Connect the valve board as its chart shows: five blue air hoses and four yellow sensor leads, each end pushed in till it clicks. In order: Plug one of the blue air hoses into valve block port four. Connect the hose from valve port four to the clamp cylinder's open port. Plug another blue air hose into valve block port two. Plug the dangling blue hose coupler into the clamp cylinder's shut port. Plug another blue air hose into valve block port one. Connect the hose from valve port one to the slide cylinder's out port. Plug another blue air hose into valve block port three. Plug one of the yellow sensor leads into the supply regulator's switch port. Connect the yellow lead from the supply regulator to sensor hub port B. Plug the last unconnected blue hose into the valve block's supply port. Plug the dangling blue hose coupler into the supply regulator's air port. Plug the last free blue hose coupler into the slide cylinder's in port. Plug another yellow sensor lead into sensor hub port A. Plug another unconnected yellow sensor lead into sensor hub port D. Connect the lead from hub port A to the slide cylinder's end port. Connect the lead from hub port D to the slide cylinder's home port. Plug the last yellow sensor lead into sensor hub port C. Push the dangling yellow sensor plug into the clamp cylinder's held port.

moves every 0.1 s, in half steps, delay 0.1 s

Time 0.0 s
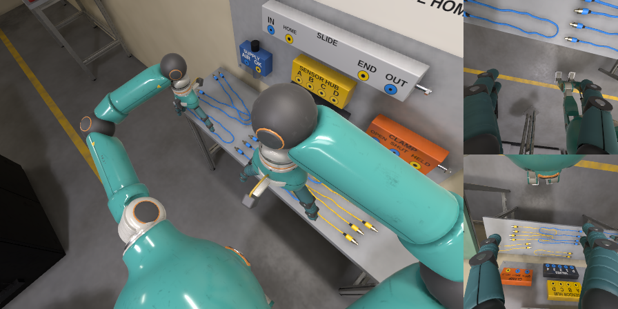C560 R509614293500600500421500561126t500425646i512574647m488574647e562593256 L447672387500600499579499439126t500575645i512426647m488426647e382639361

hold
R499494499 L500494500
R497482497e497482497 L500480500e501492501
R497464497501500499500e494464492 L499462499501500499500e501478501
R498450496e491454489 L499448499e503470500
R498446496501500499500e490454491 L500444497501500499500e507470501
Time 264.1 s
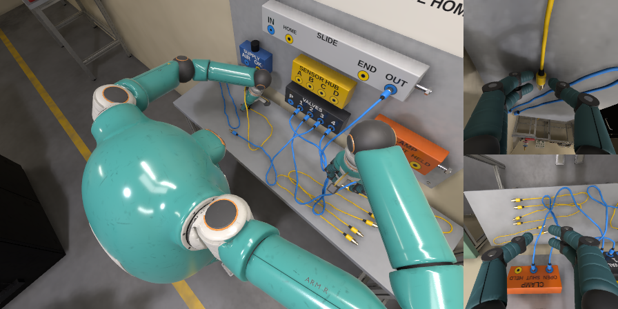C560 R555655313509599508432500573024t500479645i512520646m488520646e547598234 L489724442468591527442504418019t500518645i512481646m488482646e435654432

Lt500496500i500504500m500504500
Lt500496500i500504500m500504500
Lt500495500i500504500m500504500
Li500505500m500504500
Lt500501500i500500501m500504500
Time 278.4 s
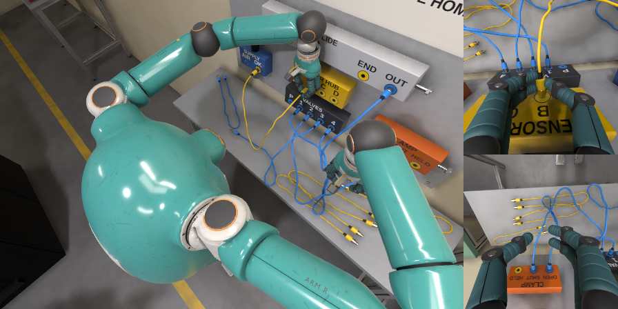C560 R555655313509599508432500573024t500479645i512520646m488520646e547598234 L541659397504600505443498582008t500513644i512489646m488489646e467614414

L506502505t500475487i500520491m500521490
L508502510t500469481i500525487m500526486
L512502514t500468480i500526486m500527485
L515502516
L515502519
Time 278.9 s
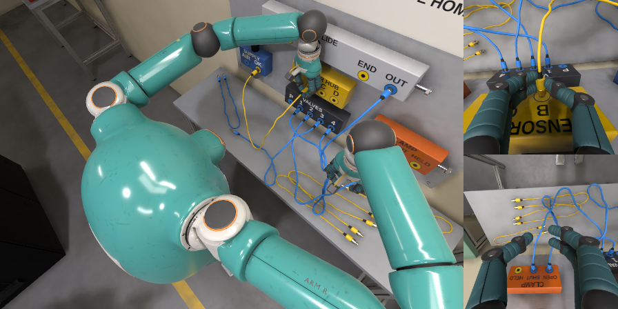C560 R555655313509599508432500573024t500479645i512520646m488520646e547598234 L542660398504600505443498582007t500513644i512489646m488489646e468614412

L517502520
hold
L514502518
hold
L512504516
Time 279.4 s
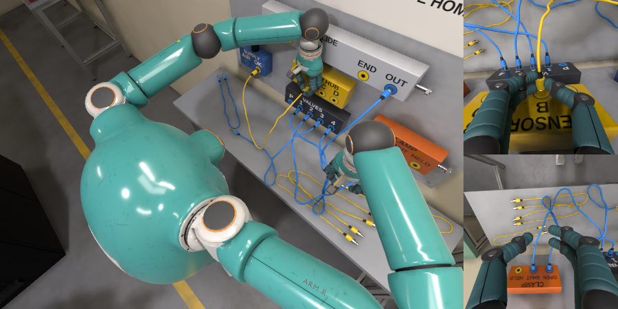C560 R554655313509599508432500573024t500479645i512520646m488520646e547598234 L542659399503600504443499582007t500513644i512489646m488489646e469614411

L509502511
L503502506
L500502500
L497502497
L497500497
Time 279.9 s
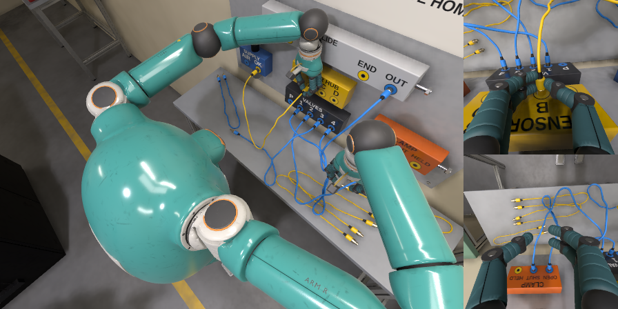C560 R555655313509599508432500573024t500479645i512520646m488520646e547598234 L542659399504600505443498582007t500513644i512489646m488489646e468614413

hold
hold
hold
hold
hold
Lt500476486i500519490m500521489
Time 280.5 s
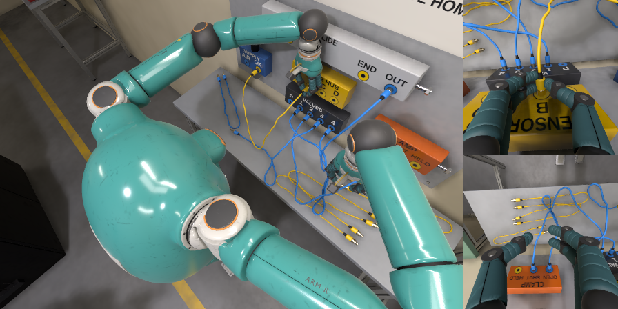C560 R555655313509599508432500573024t500479645i512520646m488520646e547598234 L542659399505600505442499582007t500513644i512489646m488489646e468614413

L488486489t500493496i500504497m500505496
L474470479t500507501i500493500m500493500
L449454478499494499500t500509501i500490501m500491500e472474531
L432452495499486499500t500513504e454472545
L420470519499482501500e438470557
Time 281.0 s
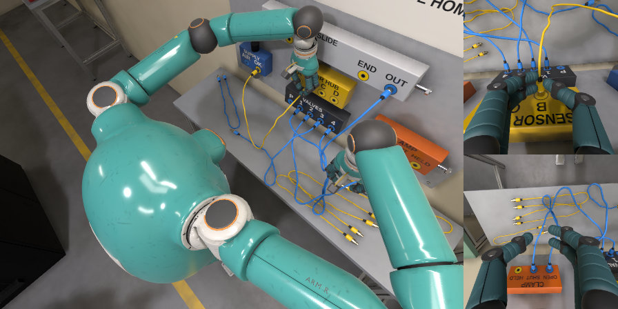C560 R555655313509599508432500573024t500479645i512520646m488520646e547597234 L535652396505600505440499580017t500518644i512483646m488483646e462610419

L416492542499476501500e426482563
L418512558497474500500e421502563
L421518563499474499500
L422526565499474501500
L425528564499472501500
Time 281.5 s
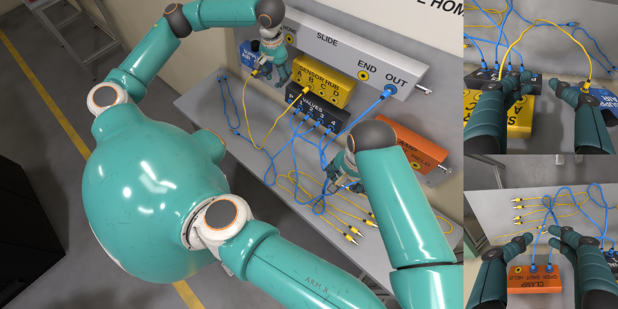C560 R555655313509599508432500573024t500479645i512520646m488520646e547598234 L513653409505600506424500565025t500522646i512479646m488479646e441610436

L427530566499472501500
L428532564500474500500
L428532564500474500500
L429532566500474500500
L431536567500474500500e417506514
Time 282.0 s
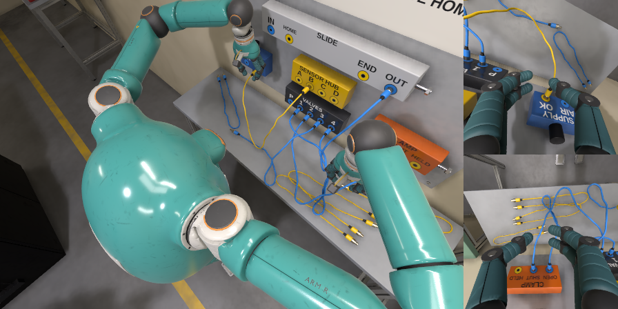C560 R555655313509599508432500573024t500479645i512520646m488520646e547598234 L493661427504600506410501543025t500522646i512479646m488479646e418615444

L434540567500472500500
L437544567500472500500
L439548567500474500500
L442552566500474500500
L447554568500474500500
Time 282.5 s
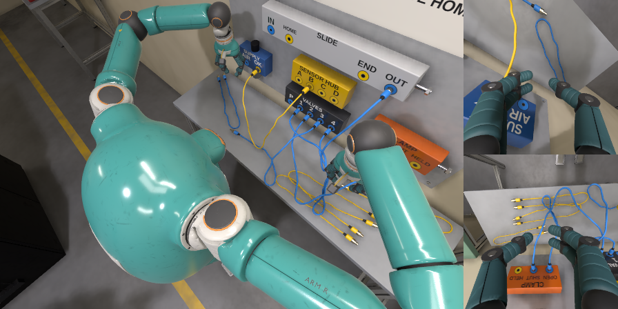C560 R555655313509599508432500573024t500479645i512520646m488520646e547597234 L478671443503600507402501522025t500522646i512479646m488479646e402617446

L451556569501474499500
L452556570501474499500
L457558571500474500500
L461558573500474500500
L465560574501474499500
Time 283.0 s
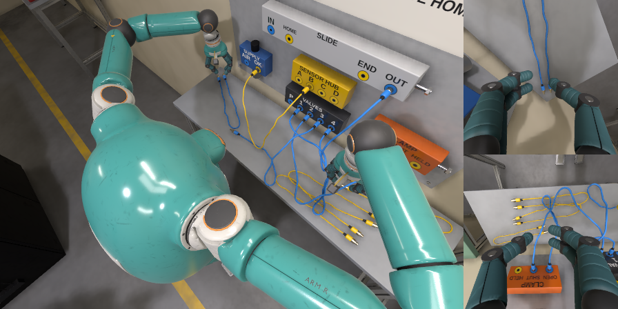C560 R555655313509599508432500573024t500479645i512520646m488520646e547597234 L465687462501600507400502497025t500522646i512479646m488479646e390622445

L467560575501474499500
L471562574501474499500
L475564572501476499500
L480564563501484499500
L487560553503490500500
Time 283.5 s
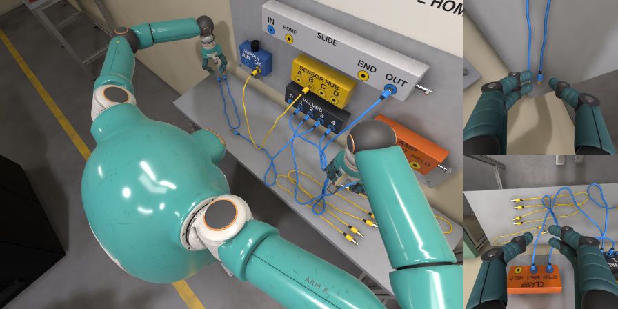C560 R555655313509599508432500573024t500479645i512520646m488520646e547597234 L456705484500600507404502472025t500522646i512479646m488479646e392632445

L492550536
L498536523
L498520511
L499508504500500500500
hold
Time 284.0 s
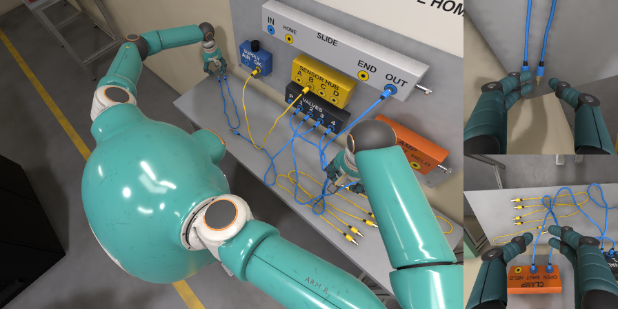C560 R555655313509599508432500573024t500479645i512520646m488520646e547597234 L454716491500600508405503469025t500522646i512479646m488479646e396637445

hold
L501516501500510500500t500498500i500503500m500503500
L501532501500516500500t500494498i500503499m500503499
L500538500500514500500t500498500i500502500m500502500
L500534500t500494498i500504499m500504499
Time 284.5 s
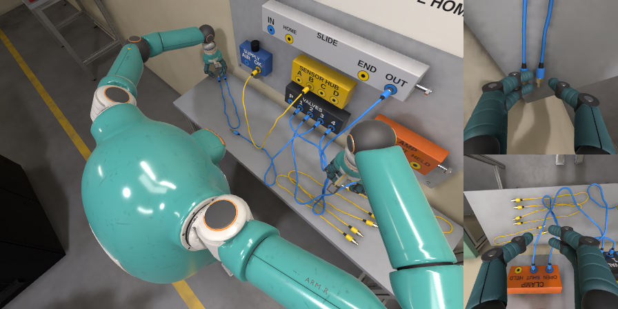C560 R555655313509599508432500573024t500479645i512520646m488520646e547597234 L455719492501600508403502475022t500520645i512481646m488481646e397639444

L500530500t500501501i500500501m500500501
L500524500
L500514500m500499501
L500510500
Lt500496500i500505500m500505500
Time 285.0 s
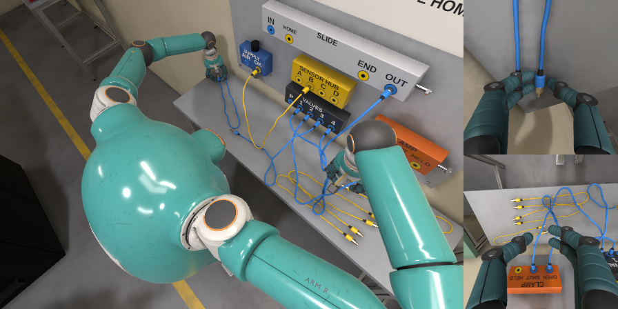C560 R555655313509599508432500573024t500479645i512520646m488520646e547597234 L455725492501600508403503477018t500518645i512482647m488482647e398642444

hold
Li500505500m500505500
Lt500496500i500505500m500505500
L499510499t500501500i500505500m500501500
Lt500497499i500503499m500504499
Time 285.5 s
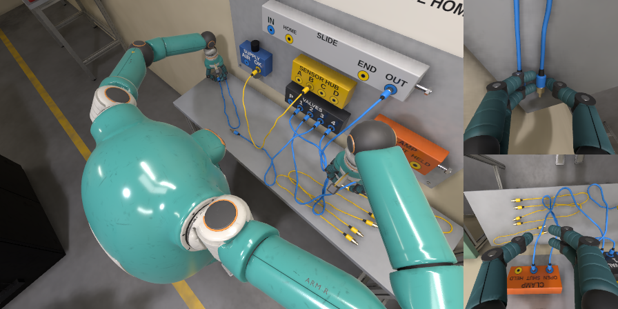C560 R555655313509599508432500573024t500479645i512520646m488520646e547597234 L455725492501600508403503477013t500516646i512485647m488486647e399642444

Lt500489495i500508496m500509496
Lt500482492i500512495m500514494
L499506499t500481491i500513494m500514493
L499502499t500482492i500513495m500514494
L499494499
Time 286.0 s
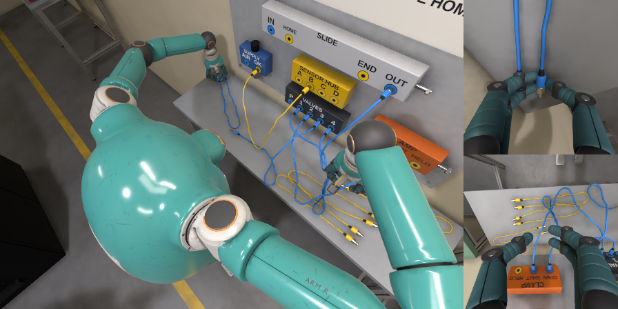C560 R555655313509599508432500573024t500479645i512520646m488520646e547597234 L455726492501600508403503477009t500514644i512487646m488488646e398642444

L499486499
L500476500
L500472500
L500470500e493478505
L500472500e496478504
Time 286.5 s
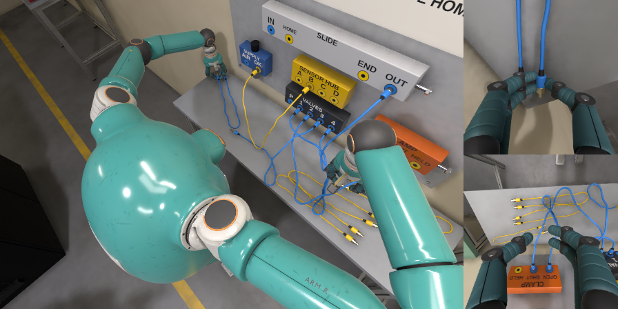C560 R555655313509599508432500573024t500479645i512520646m488520646e547598234 L455720492501600508403503477009t500514644i512487646m488488646e397639445

L500480500
hold
hold
hold
hold
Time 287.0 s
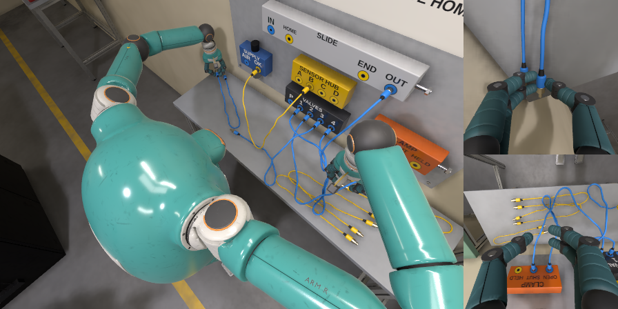C560 R555655313509599508432500573024t500479645i512520646m488520646e547598234 L455717492501600508403503477009t500514644i512487646m488488646e396637445

L502482489500502500500t500479489i500517492m500517492
L503460476500506500500t500478489i500518492m500518492
L509442460500510500500
L514436446500514500500
L520438437499520501500t500483493i500514495m500514494
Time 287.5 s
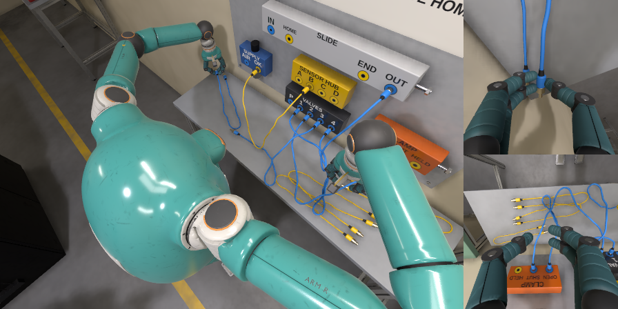C560 R555655313509599508432500573024t500479645i512520646m488520646e547597234 L456708485502600508402503483009t500514644i512487646m488488646e391630445

L522440434499522501500t500482492i500514494m500515493
L527442432499522501500t500480490i500516493m500517492
L528444431499522501500t500477488i500518492m500519491
L529446429499522501500t500480490i500516493m500517493
L531446431500522500500t500484493i500513495m500513495e511474502
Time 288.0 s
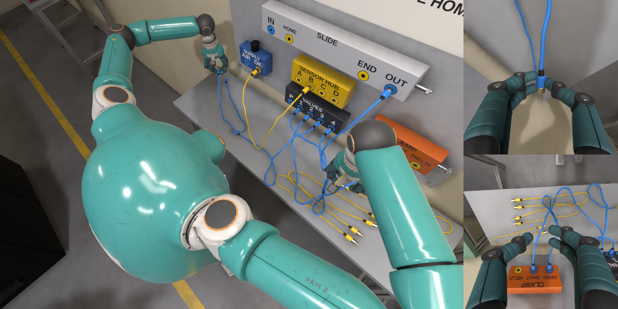C560 R555655313509599508432500573024t500479645i512520646m488520646e547598234 L462691467502600508400502503009t500514644i512487646m488488646e389624445

L534448430499522501500
L535448429499522501500m500513494
L538450429499522501500
L539452430500524500500
L542454430500524500500
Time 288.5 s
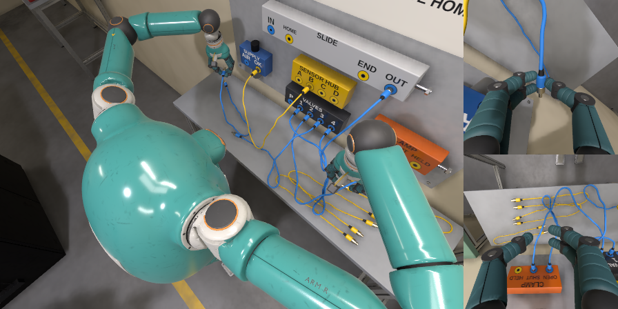C560 R555655313509599508432500573024t500479645i512520646m488520646e547598234 L472677448503600508403501524009t500514645i512487646m488488646e396619446

L543458429499522501500
L551466430499522501500
L556476429500522500500
L562490432500522500500e576498494
L566504436500522500500e580502489
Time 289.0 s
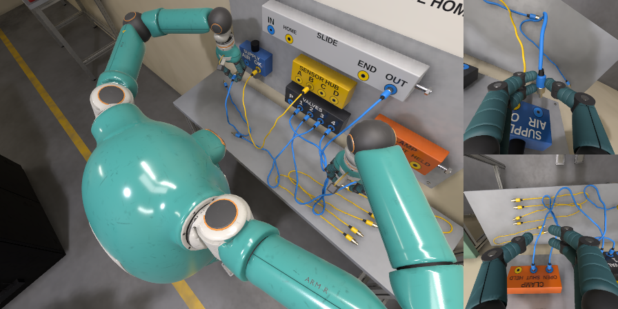C560 R555655313509599508432500573024t500479645i512520646m488520646e547598234 L485668428505600507410501544009t500514645i512487646m488488646e413618445

L571518443500522500500
L571534449500522500500
L571542454500522500500
L569546460500522500500
L569548463500522500500
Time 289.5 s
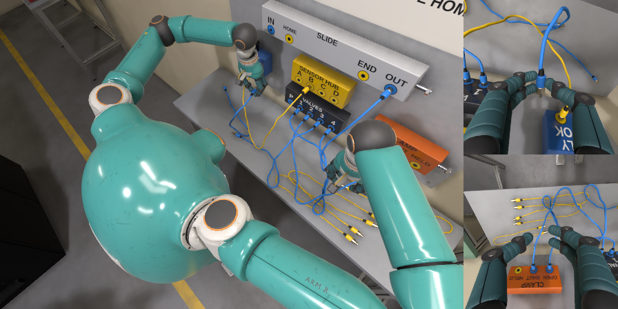C560 R555655313509599508432500573024t500479645i512520646m488520646e547597234 L503676414505600506421500562009t500514645i512487646m488487646e434624440

L571552467501522499500t500482492i500515494m500515494
L570550477501518499500t500480490i500517492m500517492
L567546486501512499500t500478488i500518491m500519491
L554536495
L537524501i500518492
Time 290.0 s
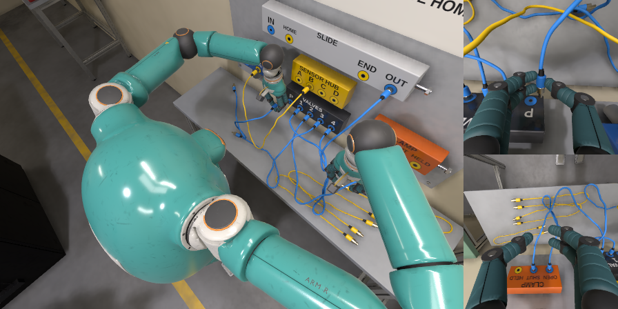C560 R555655313509599508432500573024t500479645i512520646m488520646e547597234 L522689407506600506432500574009t500513644i512487646m488488646e450631430

L519512503t500480490i500516493m500517492
L507504501t500485494i500513495m500513495
hold
hold
L500500500t500484493
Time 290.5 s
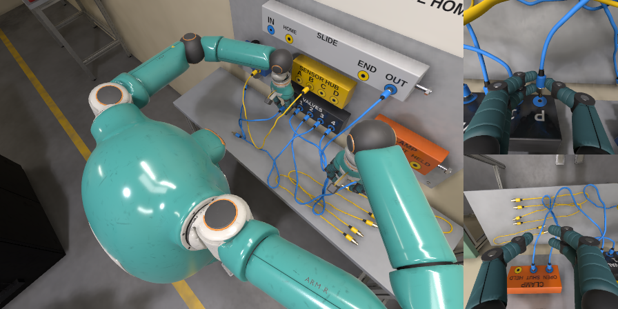C560 R555655313509599508432500573024t500479645i512520646m488520646e547597234 L526691407506600506432500574009t500514645i512487646m488487646e451631429

hold
L501500501
L506502505
L510502509500502500500
L510502509
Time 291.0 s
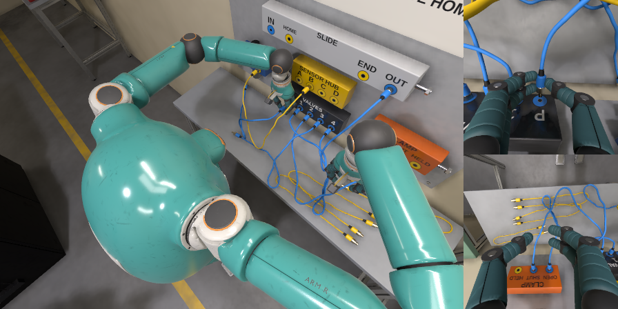C560 R555655313509599508432500573024t500479645i512520646m488520646e547597234 L526691407507600506432500574009t500514645i512487646m488487647e452632429

L508502510
L506504508
L507504507
L507502507
L507500507
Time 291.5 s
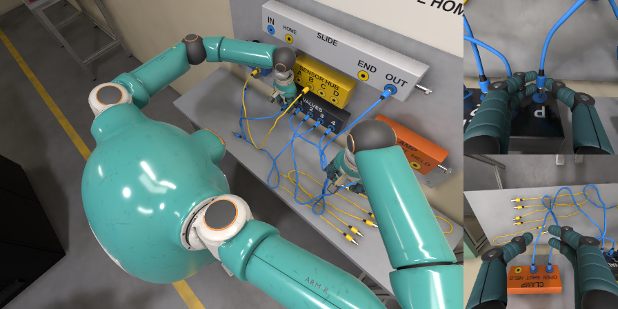C560 R555655313509599508432500573024t500479645i512520646m488520646e547597234 L529692410506600506433500574009t500514645i512487646m488487646e453632428

L506500505t500483492i500514494m500515494
Lt500481491i500516493m500516493
Lt500478489i500518492m500518492
Lt500477488m500519491
L504500504t500474485i500522489m500522489
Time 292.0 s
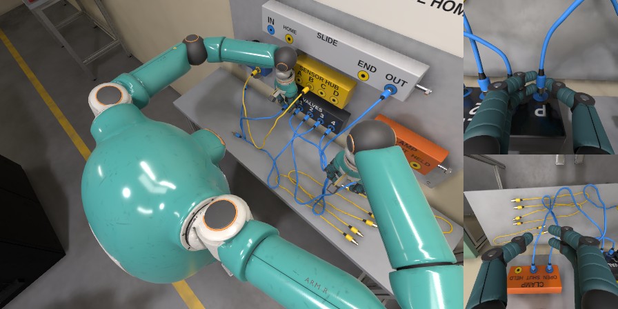C560 R555655313509599508432500573024t500479645i512520646m488520646e547597234 L529692410506600506433500574009t500514645i512487646m488488646e454632427

L506502508t500469481i500525487m500526486
L510502512i500526486
L516502518t500469481
L518500522
L520500526
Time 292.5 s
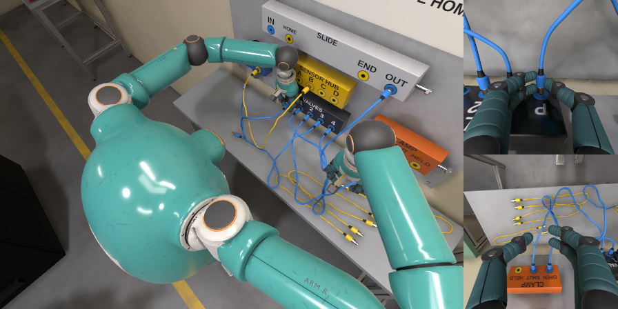C560 R554655313509599508432500573024t500479645i512520646m488520646e547597234 L530692411506600505433500574008t500513644i512487646m488488646e455632426

L521502525
L518502522
hold
hold
hold
